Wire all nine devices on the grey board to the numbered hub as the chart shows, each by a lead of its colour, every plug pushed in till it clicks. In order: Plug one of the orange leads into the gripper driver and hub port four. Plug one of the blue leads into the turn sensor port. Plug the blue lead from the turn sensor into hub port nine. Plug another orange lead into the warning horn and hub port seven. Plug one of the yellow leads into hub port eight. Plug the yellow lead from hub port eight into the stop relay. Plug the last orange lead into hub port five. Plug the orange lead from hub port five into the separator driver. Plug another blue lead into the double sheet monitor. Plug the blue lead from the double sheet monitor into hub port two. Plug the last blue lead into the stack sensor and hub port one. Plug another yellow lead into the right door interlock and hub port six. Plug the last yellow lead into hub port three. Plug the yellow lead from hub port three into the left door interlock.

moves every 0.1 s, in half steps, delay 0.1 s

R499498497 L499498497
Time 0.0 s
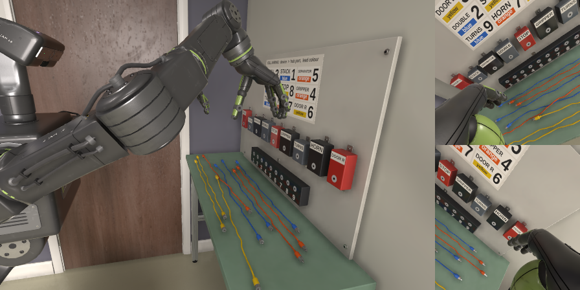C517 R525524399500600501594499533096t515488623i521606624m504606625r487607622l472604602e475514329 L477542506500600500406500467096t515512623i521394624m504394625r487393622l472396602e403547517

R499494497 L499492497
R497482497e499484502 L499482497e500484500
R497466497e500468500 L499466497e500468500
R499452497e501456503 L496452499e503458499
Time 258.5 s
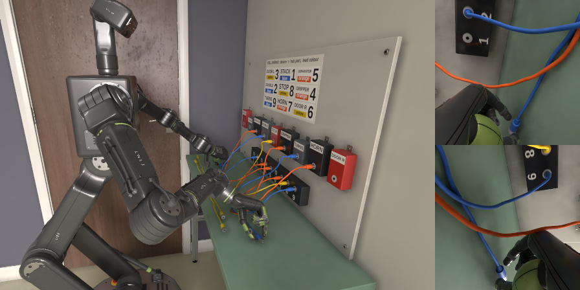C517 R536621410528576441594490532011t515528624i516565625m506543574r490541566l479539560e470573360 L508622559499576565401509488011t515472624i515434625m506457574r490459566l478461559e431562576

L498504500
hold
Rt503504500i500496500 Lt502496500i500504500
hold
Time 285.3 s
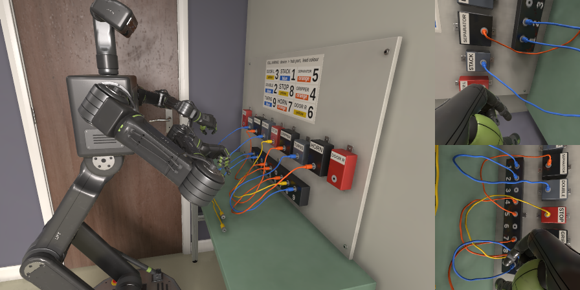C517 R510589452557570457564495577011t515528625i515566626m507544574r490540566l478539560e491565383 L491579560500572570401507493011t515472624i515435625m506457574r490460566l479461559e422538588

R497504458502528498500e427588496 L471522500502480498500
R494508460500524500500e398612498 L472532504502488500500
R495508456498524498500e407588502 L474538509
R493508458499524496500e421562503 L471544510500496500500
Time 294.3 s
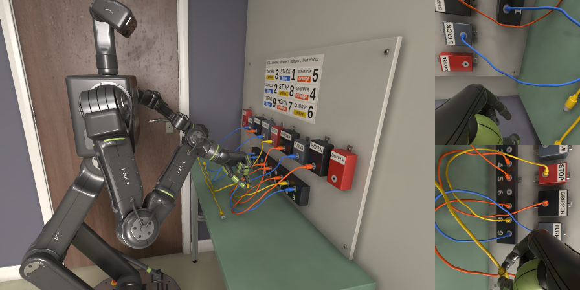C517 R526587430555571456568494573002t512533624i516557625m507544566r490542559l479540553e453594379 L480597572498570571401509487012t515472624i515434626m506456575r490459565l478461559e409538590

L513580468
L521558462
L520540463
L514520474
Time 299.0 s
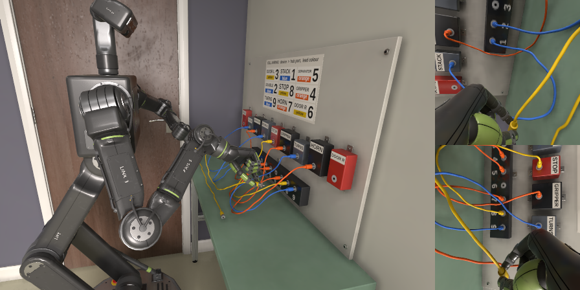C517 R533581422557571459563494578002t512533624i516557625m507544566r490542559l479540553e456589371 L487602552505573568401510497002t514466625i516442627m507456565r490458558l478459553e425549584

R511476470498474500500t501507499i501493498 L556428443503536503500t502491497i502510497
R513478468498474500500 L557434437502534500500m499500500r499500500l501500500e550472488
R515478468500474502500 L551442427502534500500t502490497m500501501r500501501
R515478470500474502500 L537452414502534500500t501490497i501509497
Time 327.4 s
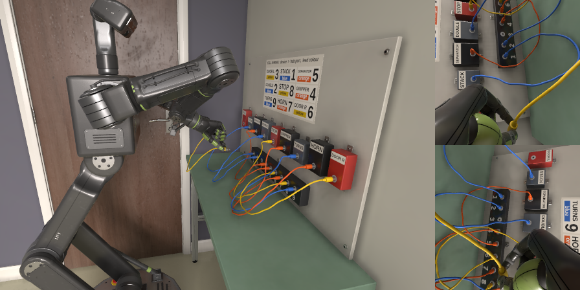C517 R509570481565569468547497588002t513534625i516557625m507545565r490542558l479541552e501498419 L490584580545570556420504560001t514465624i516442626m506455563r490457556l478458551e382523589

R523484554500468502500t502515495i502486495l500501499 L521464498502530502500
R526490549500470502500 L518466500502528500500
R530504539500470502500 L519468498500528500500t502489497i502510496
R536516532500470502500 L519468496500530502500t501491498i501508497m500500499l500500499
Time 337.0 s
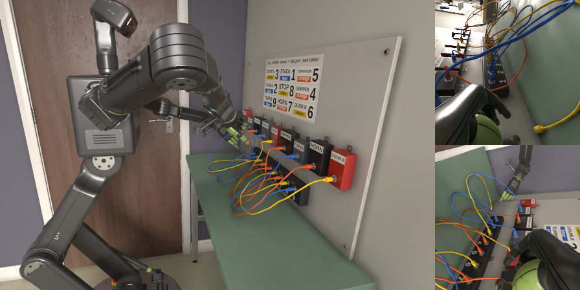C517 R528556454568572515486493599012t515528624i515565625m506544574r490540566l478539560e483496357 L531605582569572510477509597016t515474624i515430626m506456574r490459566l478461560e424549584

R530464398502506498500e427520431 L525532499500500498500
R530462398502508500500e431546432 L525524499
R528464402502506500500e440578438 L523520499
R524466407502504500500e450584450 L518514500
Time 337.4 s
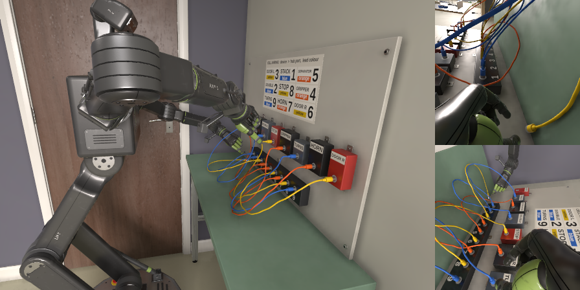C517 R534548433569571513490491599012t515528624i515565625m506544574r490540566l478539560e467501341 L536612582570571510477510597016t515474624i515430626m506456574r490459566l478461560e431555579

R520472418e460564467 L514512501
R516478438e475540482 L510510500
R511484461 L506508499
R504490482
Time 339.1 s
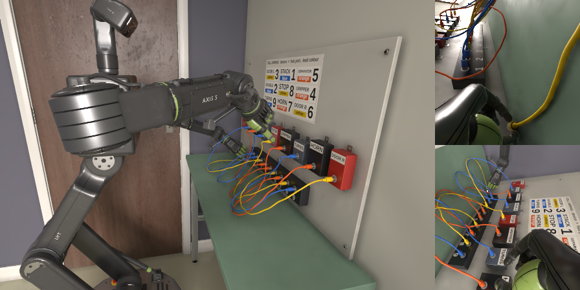C517 R539542416569571513492490599012t515528624i515565625m506544574r490540566l478539560e458517333 L542623582570570513473509596006t515468623i516437625m506457573r490460565l479461559e442560570

hold
Lt501505502
hold
Lt502505501
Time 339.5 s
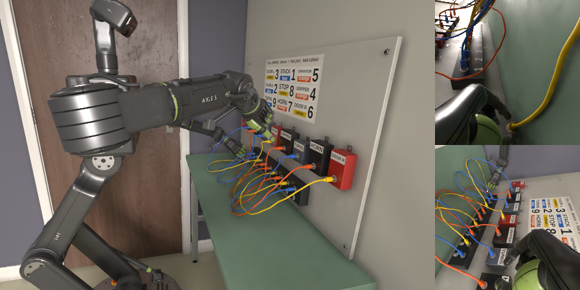C517 R539542416569571513492490599012t515528624i515565625m506544574r490540566l478539560e458517333 L542623582570570513473509596010t514469624i515433625m506456574r490460566l478461559e443560570

Lt502496500i500503500
Lt501495500
R498498502 Li500503500
Lt501495500i500503500
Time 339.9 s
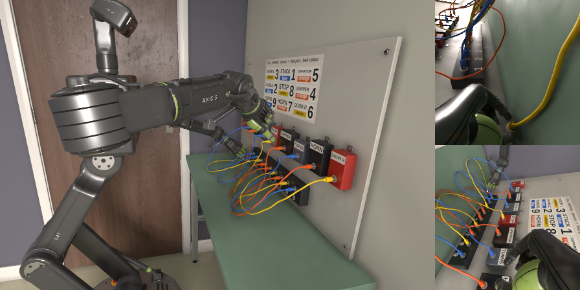C517 R539542416569571513492490599012t515528624i515565625m506544574r490540566l478539560e458517333 L542623582570570513472509596007t513468624i515435626m506457574r490460566l478461559e443560570

Lt502495500i500503500
Lt502495500i500503500
Lt502498500i500501500
Lt503494498i501506498m500500499r500500499
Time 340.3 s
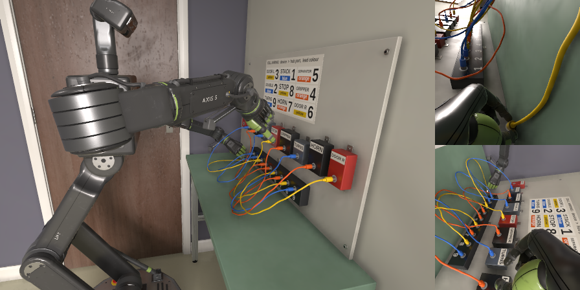C517 R539542416569571513492490599012t515528624i515565625m506544574r490540566l478539560e458517333 L542623582570570513472509596003t513465625i515437626m506457574r490460566l478461559e443560570

Lt503489496i502510496m500500497r500500497l501500497
Lt503486495i502512496
Lm500500497r500500497
Lt503488496m500500497r500500497l501500498
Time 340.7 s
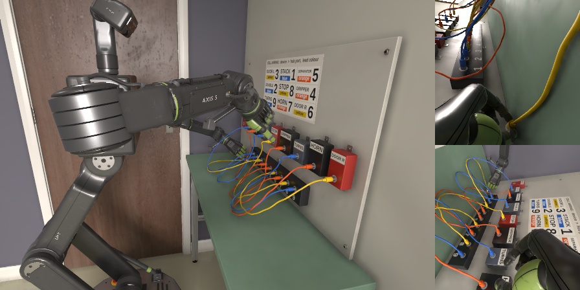C517 R539542416569571513492490599012t515528624i515565625m506544574r490540566l478539560e458517333 L542624582570570513472509596000t513463624i516439625m506456572r490460563l479461557e443560570

Lt503493498i501509498m500500497l500500498
Lt502497499i500506499m500500497r500500497l500500498
Lm500500497r500500497l500499498
Lt502494498i501507498m500500497r500499498
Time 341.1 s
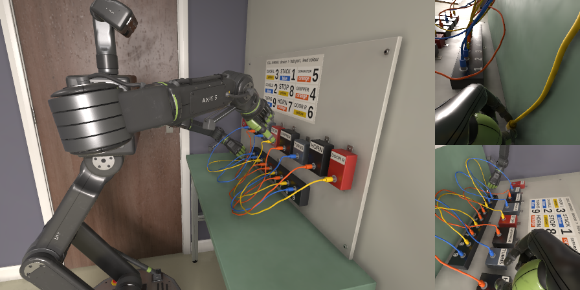C517 R539542416569571513492490599012t515528624i515565625m506544574r490540566l478539560e458517333 L542623582570570513473509596001t513464624i516439626m506456568r490460560l479460554e443560570

L498496502t503495499i501505499l500499499
L496492501r499498499
L491486502t502495499
L485480503t500495498i500505498
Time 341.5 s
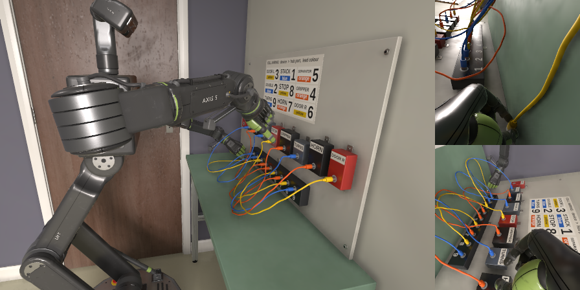C517 R539542416569571513492490599012t515528624i515565625m506544574r490540566l478539560e458517333 L541623582570570513473509596001t515464624i516439626m507456566r490458558l479459553e442560570

L473468500
L459454499500498500500
L449434499502494500500
L443418498506492501500
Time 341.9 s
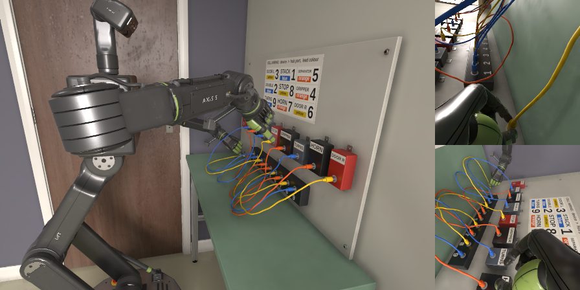C517 R539542416569571513492490599012t515528624i515565625m506544574r490540566l478539560e458517333 L535615583569570515471509595001t515464624i515439625m507456565r490458558l478459553e432558577

L452402496506490501500
L466392497505488503500t499496499
L478390497505488503500
L484390500505490503500
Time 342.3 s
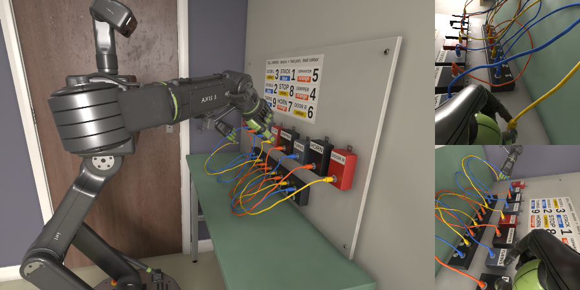C517 R539542416569571513492490599012t515528624i515565625m506544574r490540566l478539560e458517333 L526594583567570524463504593001t514464624i515439625m507456565r490458558l478459553e416545588

L492396507505492503500t500495499i501505499
L503406513t502497499e499462506
L512430513500498500500t502497499i500503499m500499500
L513450513t501501502i500500502m500500509r500502508l501502507
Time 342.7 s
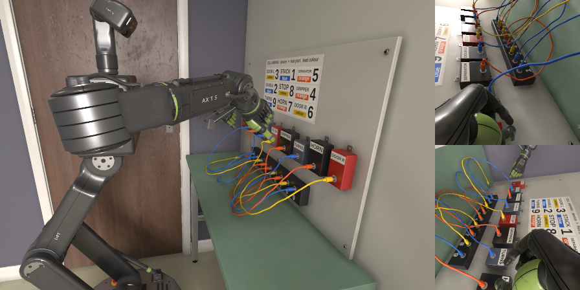C517 R539542416569571513492490599012t515528624i515565625m506544574r490540566l478539560e458517333 L526573585565570529458500591000t515459622i516444624m507456565r490458558l478459553e412535590

L509474506
L503490503t500500502i500501501l500501505
L498498500t500497500i500506499
Lt500496499
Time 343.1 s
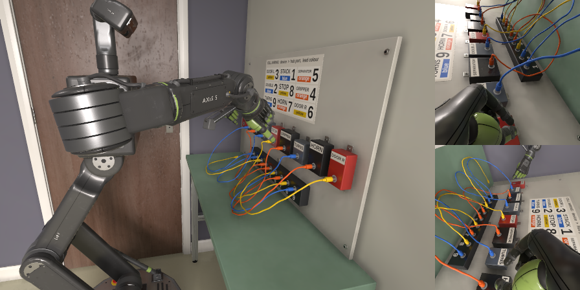C517 R539542416569571513492490599012t515528624i515565625m506544574r490540566l478539560e458517333 L528569587564571529458500591000t515460625i516444626m507456574r490460566l479461560e414533590

Lt501492497i502509497m500500498r500500498l501500498
Lt501489496i502511496m500500497r500500497
Lt501496499i501504499r500500498
L498512502t500499499i500501499
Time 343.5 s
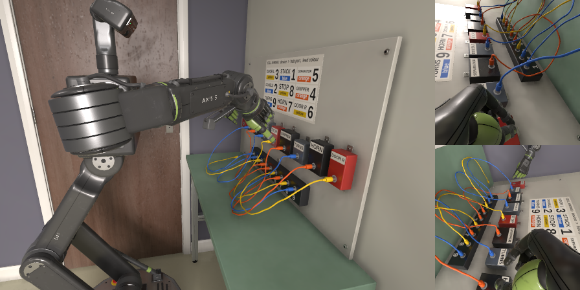C517 R539542416569571513492490599012t515528624i515565625m506544574r490540566l478539560e458517333 L528569587565570529458500591000t515458624i517447625m507456572r490460564l479461558e414533590

L493534505t500506500i499495500m500500501r500500501l500500501
L490558508498498500500t500512500i499489500m500500503r500500502
L490574510495498497500t500512500i499489500l500500502
L489586512493498496500i499492500
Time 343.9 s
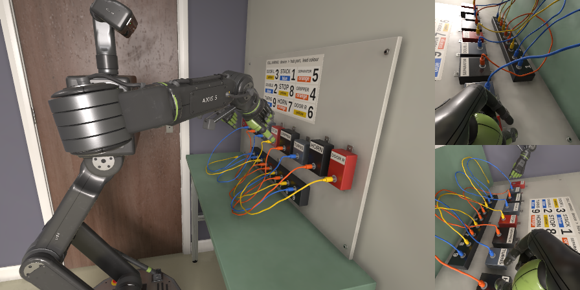C517 R539542416569571513492490599012t515528624i515565625m506544574r490540566l478539560e458517333 L527578588564571529458501591002t515466624i516440625m507456573r490460565l479461559e413535590

L489588514493496496500t500504500r500500501
L493592515493496496500
L501592515495498497500e518550483
L511584517497498497500e531548480
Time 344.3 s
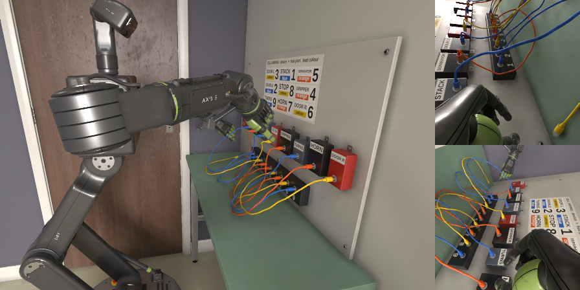C517 R539542416569571513492490599012t515528624i515565625m506544574r490540566l478539560e458517333 L525598591565571526456508589011t515472624i515435625m507456574r490460566l479461560e413544588

L523572517498498498500e542548474
L524554513e542542474
L519538508e535528479
L509518506
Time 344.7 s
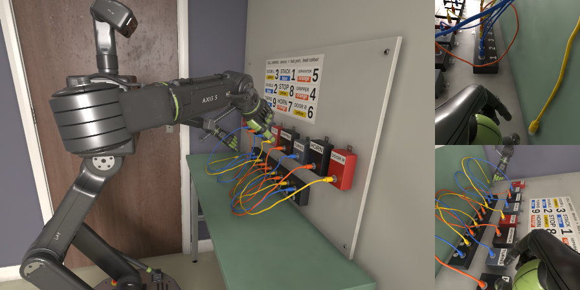C517 R539542416569571513492490599012t515528624i515565625m506544574r490540566l478539560e458517333 L529613594566571526455509589011t515472624i515435625m507456574r490460566l479461560e421554583

L502504502500500500500
hold
hold
hold
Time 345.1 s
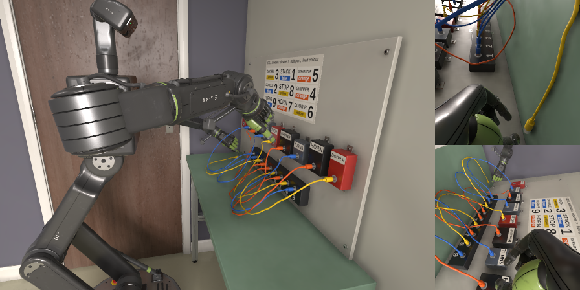C517 R539542416569571513492490599012t515528624i515565625m506544574r490540566l478539560e458517333 L530615595566571526455510589011t515472624i515435625m507456574r490460566l479461560e423556582

hold
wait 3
L500504502
L500514502
L500524498
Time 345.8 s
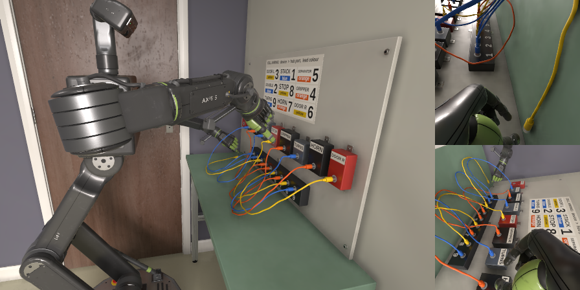C517 R539542416569571513492490599012t515528624i515565625m506544574r490540566l478539560e458517333 L530616595566571526455509589011t515472624i515435625m507456574r490460566l479461560e424556582

L500526498500500498500
L500524500
L498520500
L498514500
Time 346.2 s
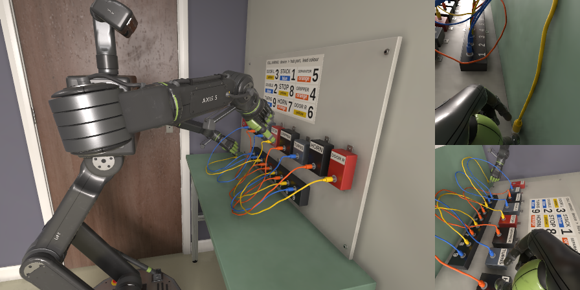C517 R539542416569571513492490599012t515528624i515565625m506544574r490540566l478539560e458517333 L531622595566570526455510589011t515472624i515435625m507456574r490460566l479461560e426560579

L500508500
hold
hold
L498500500
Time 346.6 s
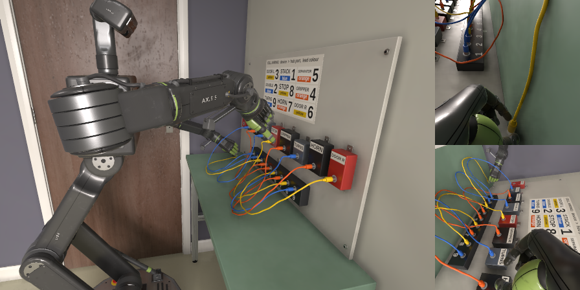C517 R539542416569571513492490599012t515528624i515565625m506544574r490540566l478539560e458517333 L531623595566570526455509589011t514471624i515435625m507456574r490460566l479461560e427561578

hold
Lt501496500i500504500
hold
Lt501496500i500505500
Lt502496500i501505500
Lt502496500i501505500
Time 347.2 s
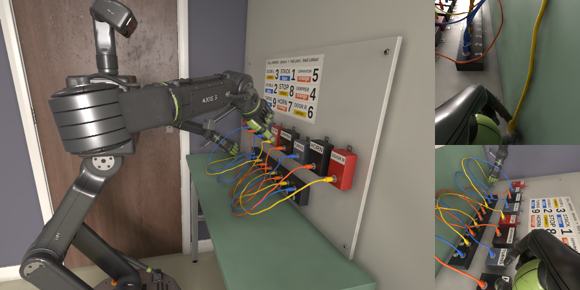C517 R539542416569571513492490599012t515528624i515565625m506544574r490540566l478539560e458517333 L531623595566570526455509589006t513469624i515439625m507456574r490460566l479461560e427561578

Lt502496500i501505500
Lt502498499i500502499
Lt502493498i501507497m500500498r500500498l500500499
Lt503488496i502511495m500500497r500500497l501500497
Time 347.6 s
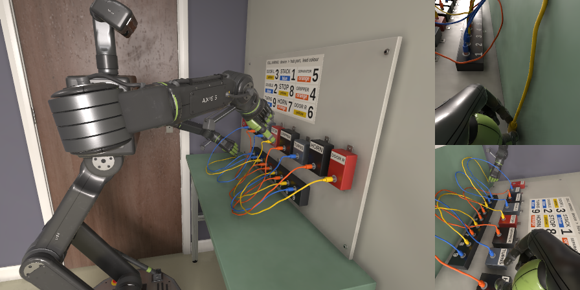C517 R539542416569571513492490599012t515528624i515565625m506544574r490540566l478539560e458517333 L531623595566570526455509589003t513467624i516442626m507456574r490460566l479461560e427561578

Lm500500497
Lt503487496i502511496m500500497r500500497l501499497
Lt502492498i500507498m500500497r500500497l501500497
Lt502495499i500504499m500500497l500500498
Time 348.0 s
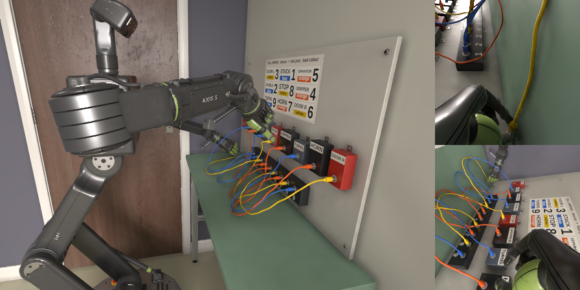C517 R539542416569571513492490599012t515528624i515565625m506544574r490540566l478539560e458517333 L531623595566570526455509589002t514466624i517443625m507456571r490460563l479461557e427561578

Lm500500497r500500497l500500498
Lt502495499m500500497r500499498
Lt502495499l500499499
L498496500
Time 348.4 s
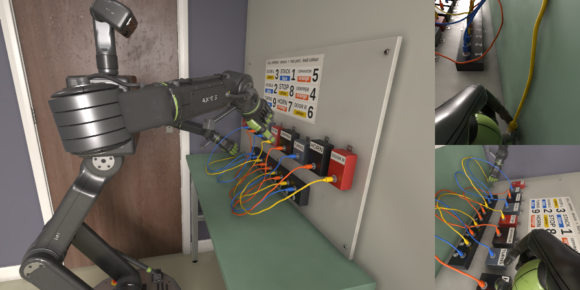C517 R539542416569571513492490599012t515528624i515565625m506544574r490540566l478539560e458517333 L531623595566570526455509589003t513467624i516442625m507456567r490460560l479461554e427561578

L498492500t502496499i500504499r500499500
L497488497m500500501
L495480497
L491472494l500500501
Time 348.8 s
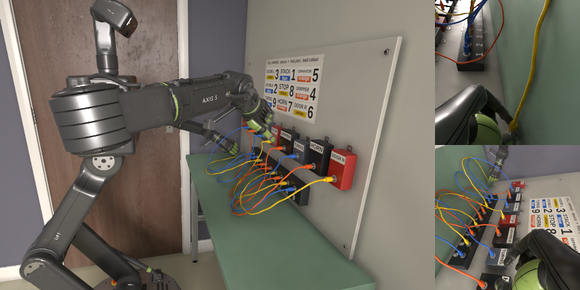C517 R539542416569571513492490599012t515528624i515565625m506544574r490540566l478539560e458517333 L531622595566570526455509589003t514467624i516442625m507456566r490459559l479460553e426561579

L488464491
L483454486500504500500t500496499r500500501
L481442484502508500500i501504499e472458527
L482430482503512503500
